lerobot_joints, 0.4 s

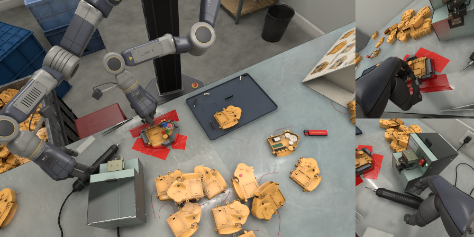R joints 48 68 -36 38 68 -93 -47, 562 -435 82, -23 20 -95, 85 51 -10, 60, tips 15 10 124, 23 84 125, 6 85 125, -10 40 66, -21 39 60. L joints -39 69 -66 46 22 -104 106, 449 -205 44, 1 1 -100, -86 -50 -2, 6, tips 18 -31 107, 18 -60 108, 7 -44 63, -10 -41 57, -21 -41 52. Torso joints 490. Base. Camera 883 -178 738, -50 11 -86, 28 96 -4
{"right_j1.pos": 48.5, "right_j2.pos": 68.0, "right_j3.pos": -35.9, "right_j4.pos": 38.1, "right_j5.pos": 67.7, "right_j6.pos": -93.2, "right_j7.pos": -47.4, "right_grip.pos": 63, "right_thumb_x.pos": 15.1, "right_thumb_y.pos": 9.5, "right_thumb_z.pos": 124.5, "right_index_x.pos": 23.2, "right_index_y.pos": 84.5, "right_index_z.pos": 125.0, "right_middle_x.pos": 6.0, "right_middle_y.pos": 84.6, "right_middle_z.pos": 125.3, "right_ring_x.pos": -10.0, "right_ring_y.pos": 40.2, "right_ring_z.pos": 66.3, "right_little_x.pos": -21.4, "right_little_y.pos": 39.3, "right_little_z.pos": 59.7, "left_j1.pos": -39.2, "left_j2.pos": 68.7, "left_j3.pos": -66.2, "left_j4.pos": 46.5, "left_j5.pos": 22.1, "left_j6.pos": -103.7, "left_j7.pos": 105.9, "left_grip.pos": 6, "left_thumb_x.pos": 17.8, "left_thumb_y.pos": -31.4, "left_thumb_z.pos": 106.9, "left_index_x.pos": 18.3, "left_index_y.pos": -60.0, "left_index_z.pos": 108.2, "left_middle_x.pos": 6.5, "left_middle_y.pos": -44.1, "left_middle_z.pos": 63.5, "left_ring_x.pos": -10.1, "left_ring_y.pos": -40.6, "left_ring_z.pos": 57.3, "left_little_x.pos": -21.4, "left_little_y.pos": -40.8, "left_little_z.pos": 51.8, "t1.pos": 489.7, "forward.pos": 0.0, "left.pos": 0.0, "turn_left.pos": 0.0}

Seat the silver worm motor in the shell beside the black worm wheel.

{"right_j1.pos": 48.5, "right_j2.pos": 67.9, "right_j3.pos": -35.9, "right_j4.pos": 38.1, "right_j5.pos": 67.8, "right_j6.pos": -93.3, "right_j7.pos": -47.4, "right_grip.pos": 63, "right_thumb_x.pos": 15.3, "right_thumb_y.pos": 9.7, "right_thumb_z.pos": 124.5, "right_index_x.pos": 23.7, "right_index_y.pos": 85.3, "right_index_z.pos": 124.6, "right_middle_x.pos": 6.0, "right_middle_y.pos": 84.8, "right_middle_z.pos": 125.3, "right_ring_x.pos": -10.0, "right_ring_y.pos": 40.3, "right_ring_z.pos": 66.3, "right_little_x.pos": -21.0, "right_little_y.pos": 39.6, "right_little_z.pos": 59.5, "left_j1.pos": -28.3, "left_j2.pos": 66.3, "left_j3.pos": -69.3, "left_j4.pos": 56.7, "left_j5.pos": 21.0, "left_j6.pos": -94.8, "left_j7.pos": 91.1, "left_grip.pos": 0, "left_thumb_x.pos": 17.6, "left_thumb_y.pos": -34.7, "left_thumb_z.pos": 104.4, "left_index_x.pos": 18.6, "left_index_y.pos": -53.6, "left_index_z.pos": 104.9, "left_middle_x.pos": 6.5, "left_middle_y.pos": -44.9, "left_middle_z.pos": 62.1, "left_ring_x.pos": -9.9, "left_ring_y.pos": -41.9, "left_ring_z.pos": 56.0, "left_little_x.pos": -21.0, "left_little_y.pos": -41.2, "left_little_z.pos": 51.3, "t1.pos": 489.7, "forward.pos": -0.1, "left.pos": 0.0, "turn_left.pos": 0.0}
